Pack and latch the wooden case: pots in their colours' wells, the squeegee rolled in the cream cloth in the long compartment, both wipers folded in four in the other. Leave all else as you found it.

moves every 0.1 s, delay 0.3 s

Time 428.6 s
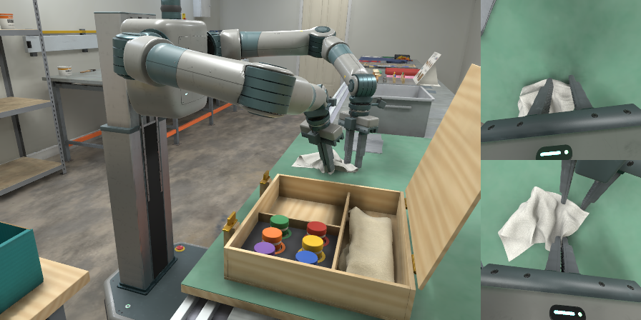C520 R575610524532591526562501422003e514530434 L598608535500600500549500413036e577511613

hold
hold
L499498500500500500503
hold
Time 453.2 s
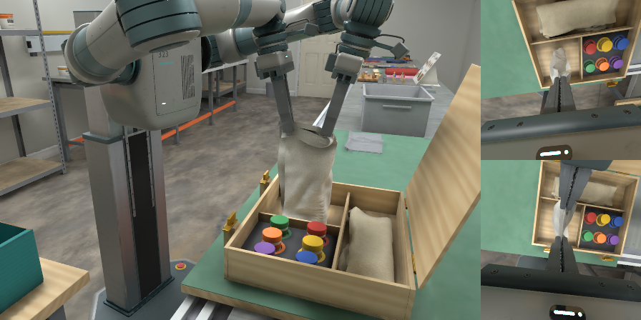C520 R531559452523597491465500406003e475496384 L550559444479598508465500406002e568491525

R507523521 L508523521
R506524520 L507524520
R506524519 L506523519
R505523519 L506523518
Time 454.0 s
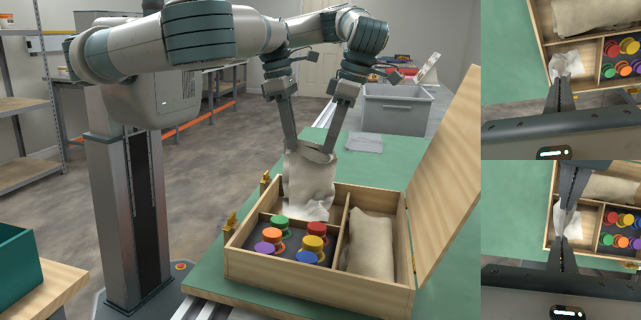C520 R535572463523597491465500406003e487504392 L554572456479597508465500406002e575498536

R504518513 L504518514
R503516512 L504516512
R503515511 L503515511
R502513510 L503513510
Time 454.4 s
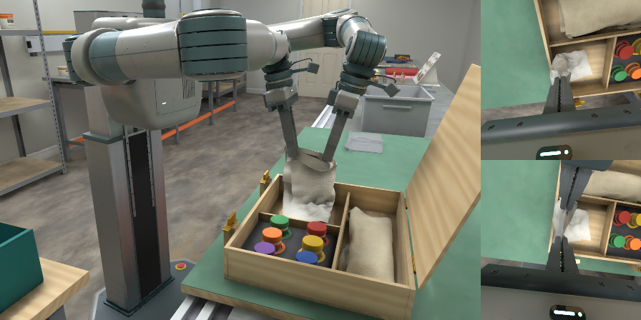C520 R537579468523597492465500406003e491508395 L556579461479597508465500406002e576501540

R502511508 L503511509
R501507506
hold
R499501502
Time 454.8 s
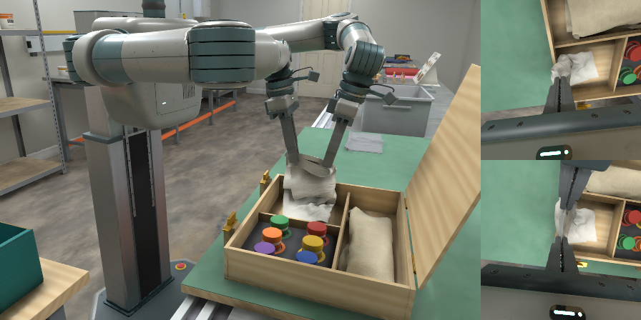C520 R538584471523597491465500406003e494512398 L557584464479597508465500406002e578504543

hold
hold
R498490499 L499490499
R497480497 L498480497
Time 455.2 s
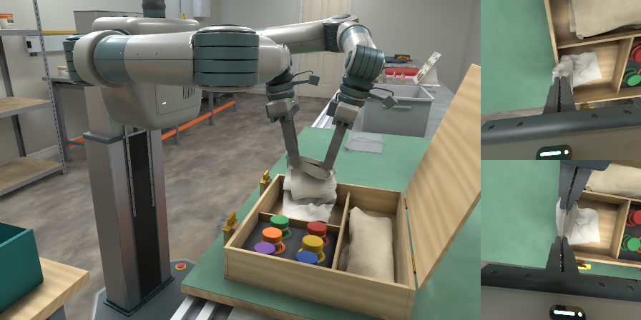C520 R538585472523597492465500406003e494512399 L558585465479597508465500406002e578504543

R496469495 L497469494
R495463493 L496463493
R495458491500500499500 L495458491500500499500
R494455490 L495455489e491475489
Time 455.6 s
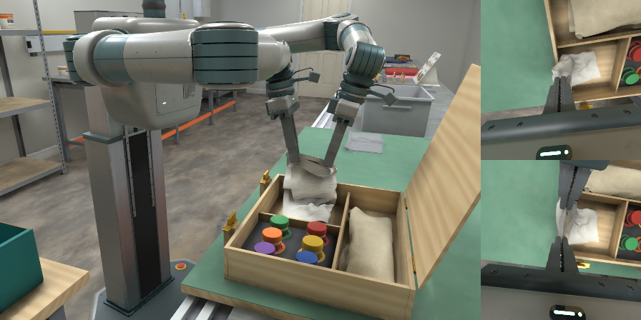C520 R538581471523597492465500406003e494510398 L557581464479597508465500406002e577502543

R493452488499500499500e484468491 L494452487
R492450486499500499500e482467491 L493450485500500498500
R491450483499500499500e479468489 L492449483
R490450481 L491449481499500498500
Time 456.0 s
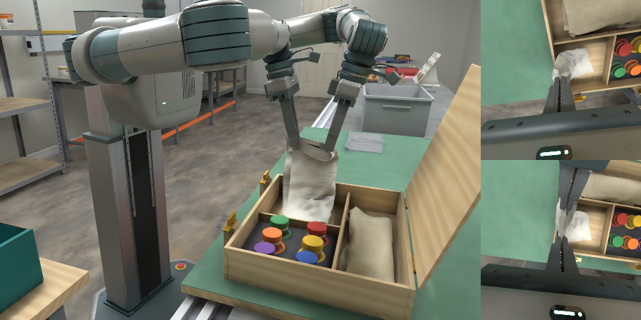C520 R537568468524597492465501406003e490501395 L556568461480598508465500406002e575495541

R489452478499500498500 L490451478499500498500
R489453476 L489453475499500498500
R487457473499500498500 L488456473499500497500
R487460470499501498500 L487459470
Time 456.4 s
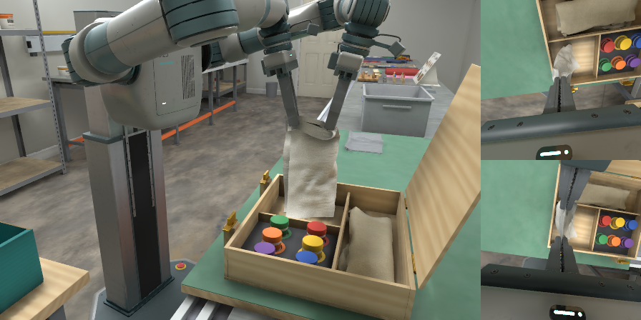C520 R535553462525596491465500406003e483491392 L554553455481598507465500406002e571486536

R485464467499501498500 L486464467499500497500
R484468465499501498500 L485468465499500497500
R484473463499500498500 L484474463
R483478462499500498500e461497478 L484478462498500497500e470490461
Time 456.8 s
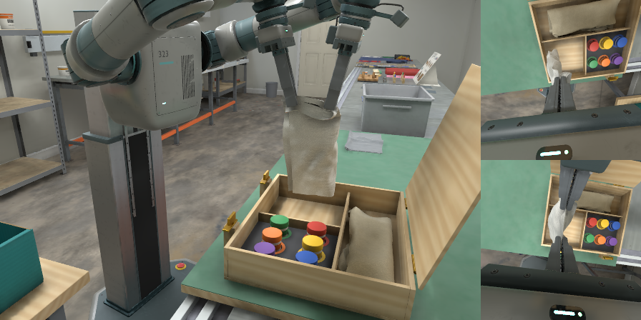C520 R531540453528596490465500406003e473486386 L550540446483598507465501406002e565480527

R483483462499500498500 L484483461
R483487462499500498500 L484487461498501497500
R483491462499500498500 L484492463
R484495463499500498500 L485495464499500497500
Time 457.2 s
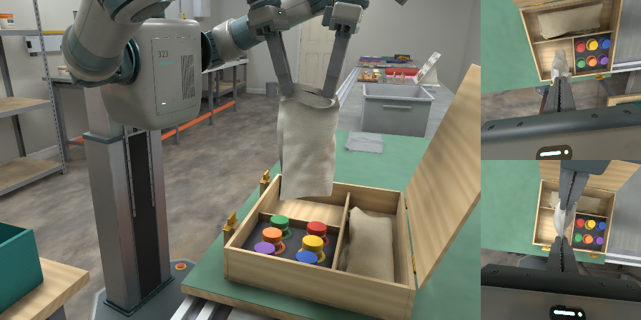C520 R527533441530595489465501406003e461484379 L546533434486599506465500406002e556476515

R485498465 L486498465
R486500468499501499500 L487500467499500498500
R487501471499501499500 L488502471499500498500
R488503474 L489503474
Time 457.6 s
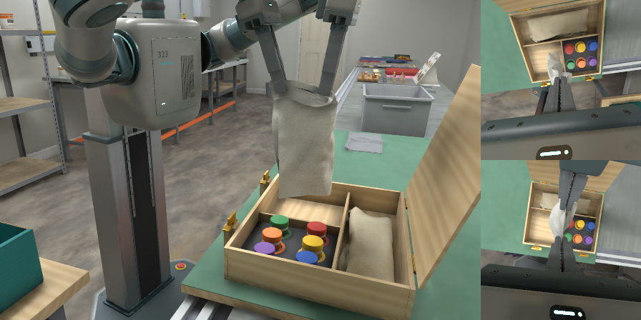C520 R522531429532594489466501406003e449487373 L541531422488599505465501406002e547477504

R490504477499500499500 L490504477499500498500
R491504480e478509492 L492504480
R492504483 L493504484
R493503486 L494503487499500499500
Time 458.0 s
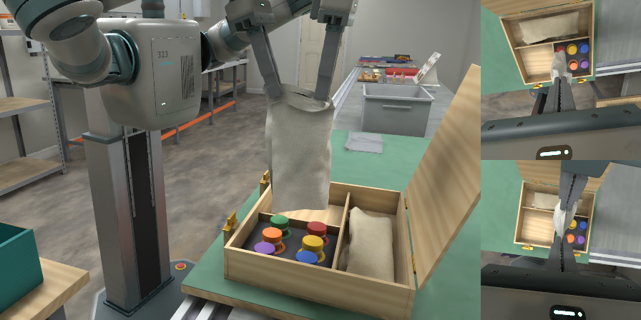C520 R518532420533594488465501406003e441491369 L538532413489599505465501406002e539479494

R495503490 L496503490
R496503493 L497502493
R498502496 L498502496
hold
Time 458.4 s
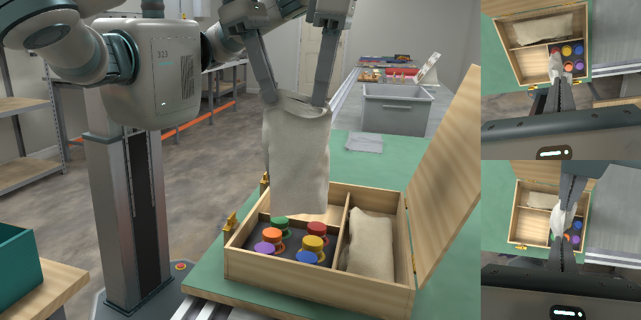C520 R516533415534593488465501406003e435493367 L536533408490599504465501406002e533481489

hold
hold
hold
hold
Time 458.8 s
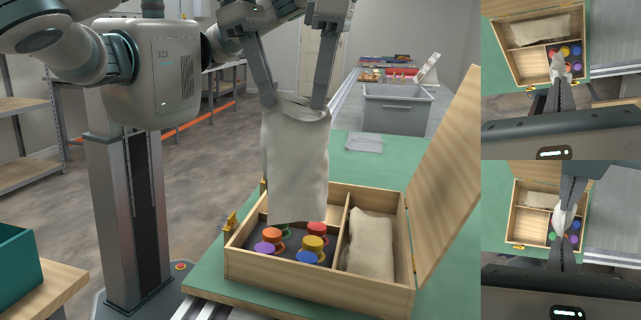C520 R516534413534593488466500406003e434493366 L535534406490599504465501406002e531482487

hold
hold
hold
hold
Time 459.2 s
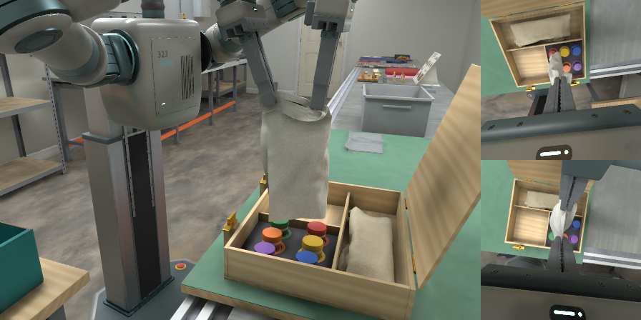C520 R516534413534593488466500406003e434493366 L535534406490599504465501406002e531482487

hold
hold
hold
hold
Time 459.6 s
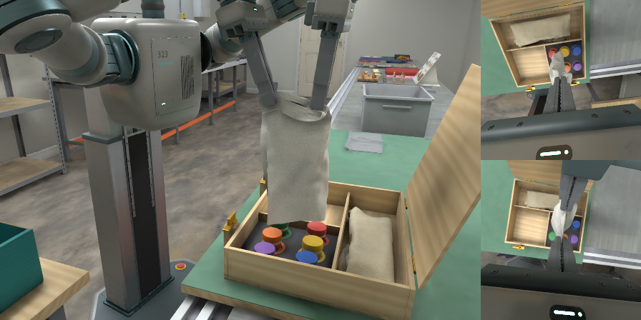C520 R516534413534593488466500406003e434493366 L535534406490599504465501406002e531482487

hold
hold
hold
hold
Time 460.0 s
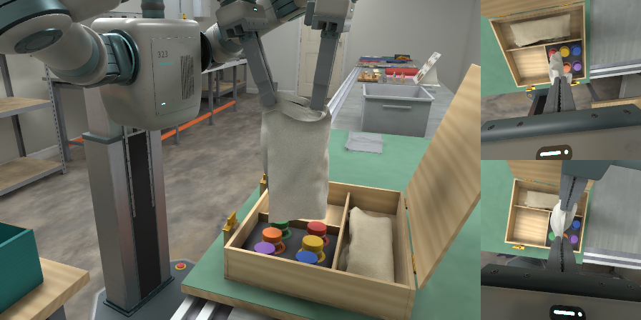C520 R516534413534593488466500406003e434493366 L535534406490599504465501406002e531482487

hold
hold
hold
R500503503 L501503503
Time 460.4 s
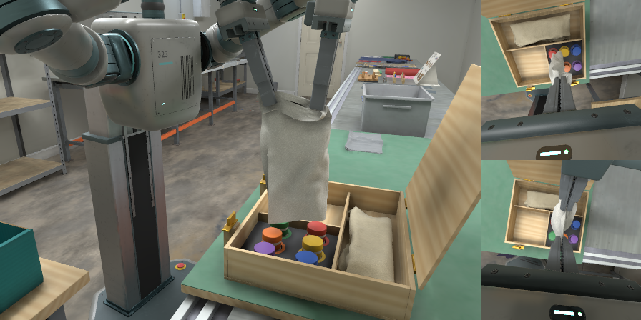C520 R516534413534593488466500406003e434493366 L535534406490599504465501406002e531482487

R501507504 L501509505
R502513506 L503516507
R503517508 L504520509
R505518512 L505522513
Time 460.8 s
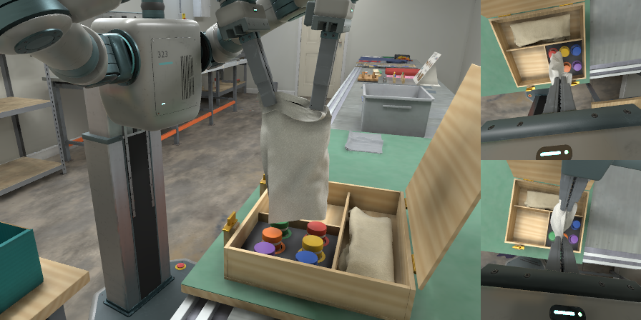C520 R516535414534593488466500406003e434494366 L535535406490599504465501406002e532482487

R506518515 L506521516
R507516519 L508519520500500501500
R508516523500500501500 L509517522
R509515524 L509516523e524504519
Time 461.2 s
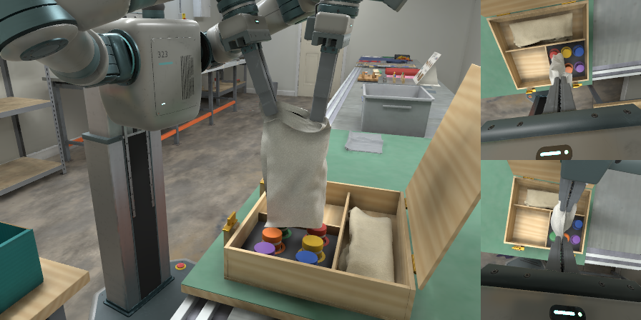C520 R518541416533593488465500406003e437496366 L537542409490599504465501406002e538484491

R509515524 L510516524500500501500e523503520
R508515524501500501500 L510516524500500501500
R508515524501501502500e524502507 L509516524
R508515524 L509515523501500502500
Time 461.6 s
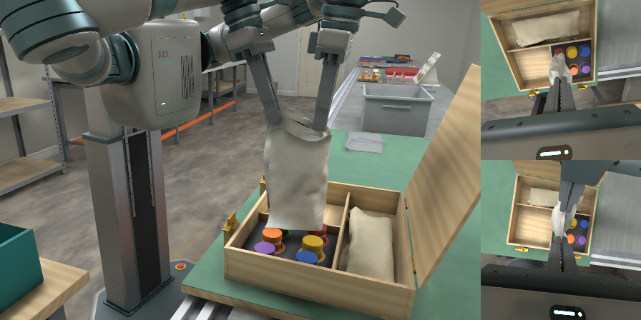C520 R520545422533594488465500406003e443497368 L539547415489599504465500406002e546485498

R508515523 L509515523
R508516523501500502500 L509515523501500502500
R508516523 L509515523
R509515524501500502500 L509515524500500502500
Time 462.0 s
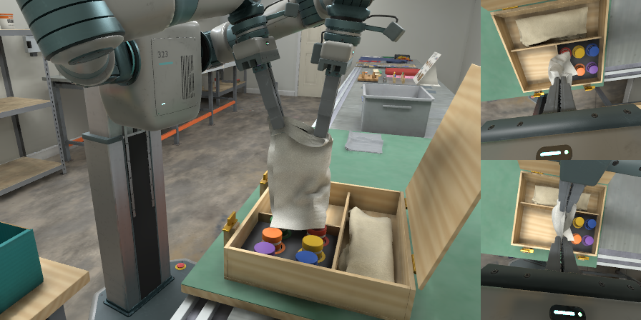C520 R522550428531594488465500406003e451497370 L542552421488599505465500406002e552486504

R509515524 L509515524
R509515524501500502500 L510515524501500502500
R508516524 L509515523
R508516523501500502500 L508516522
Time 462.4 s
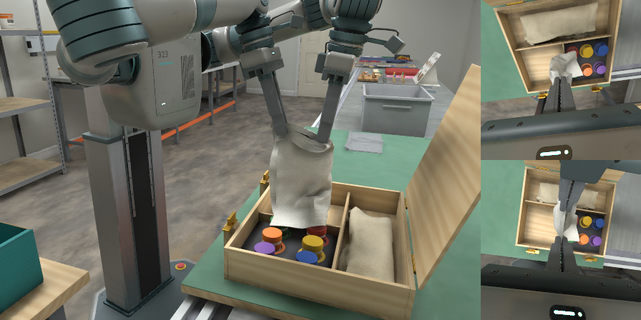C520 R525555436529595489465500406003e458499373 L544557429486599505465500406002e558488510

R508516523 L508516522500500501500
R508516523 L508516523500500502500
R508516523500500501500 L508516523
R507517523500500501500 L508516523
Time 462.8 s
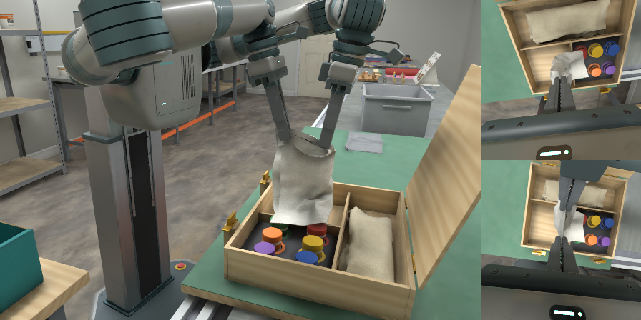C520 R528559441528596490465500406003e465501376 L547561434484599506465500406002e562491515

R507517522 L508516522501500501500
R507517523501500501500 L508516522
R507517522501500502500e521508513 L508517522501501501500e511510516
R507517523 L508517522e511509518
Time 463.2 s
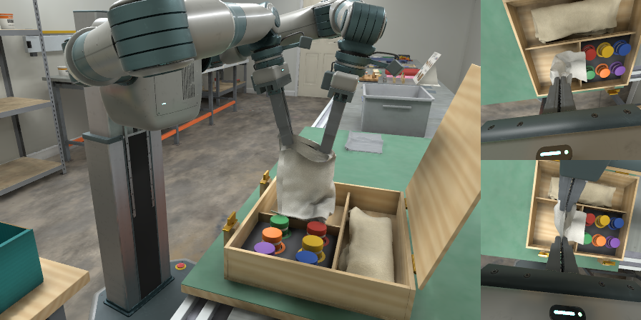C520 R530564447527596490465500406003e472504380 L549567440483598506465500406002e567494521

R507517522 L508516523500500501500e511508518
R507517523 L507516523500500501500
R507516523501500501500 L507516523
R507516523 L507516522500500501500
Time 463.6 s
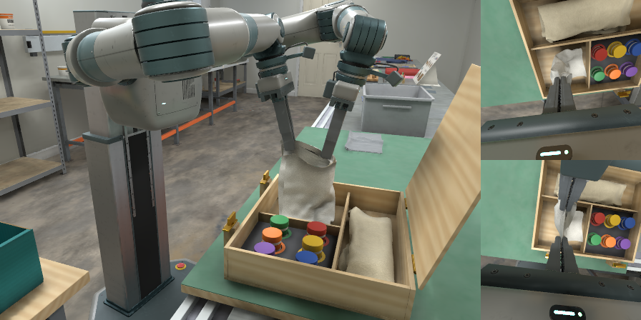C520 R532570453525596490465500406003e478506384 L552572446482598507465500406002e570496526

R507516523 L507516522
R507517523 L507515522500500501500
R507517523 L507515523
R507516523500500501500 L507515523
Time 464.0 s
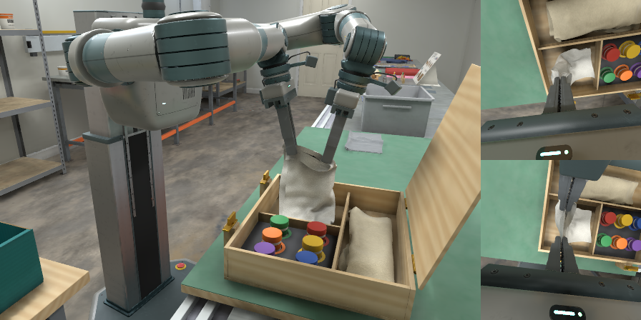C520 R535575460524597491465500406003e484509389 L554577453481598507465500406002e573499532

R507516523 L507515523501500501500
R507516523 L507515522
R506516522 L507514521
R505513519 L506512518
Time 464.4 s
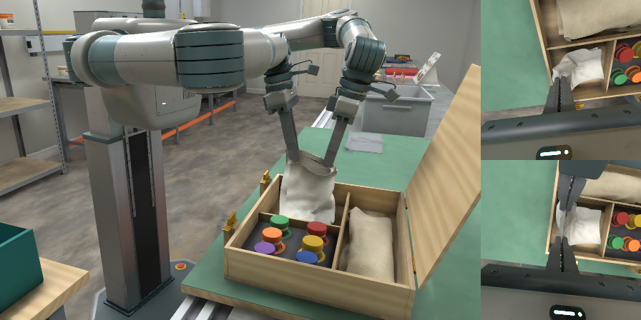C520 R537580466523597491465500406003e490512394 L556582459480598507465500406002e576502538

R504510515 L505509515
R502506510 L502506510
hold
hold
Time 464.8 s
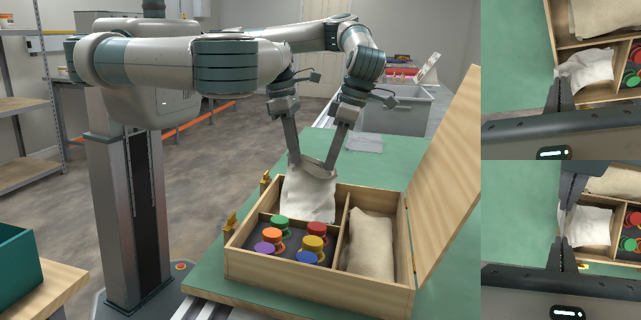C520 R539584472523597491465499406003e495515399 L558586465479597508465500406002e578504544

hold
hold
R499499501
hold
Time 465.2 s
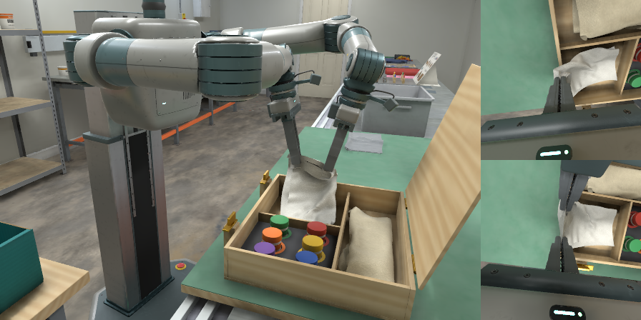C520 R540585474523597491465500406003e496516400 L559587467479597508465500406002e578505545

hold
R497499498 L498499497
R496499494501500500500 L497499494
R494500488 L495499488e495498483
R492501483 L493500484501500500500e494500481
R491501480501500500500 L492500481501500499500
R491502480 L491501480
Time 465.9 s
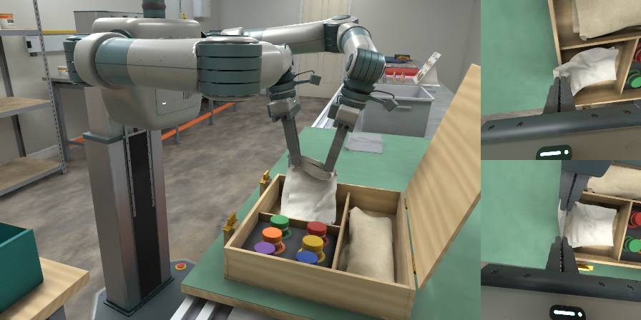C520 R539585473523597491466500406003e495516399 L558587466479597508465500406002e578505543

R491503480502499500500 L492501480501499499500
R491504481 L492502480501499499500
R491505480502499499500 L492504481501498499500
R491506480502499499500 L492506481502498499500
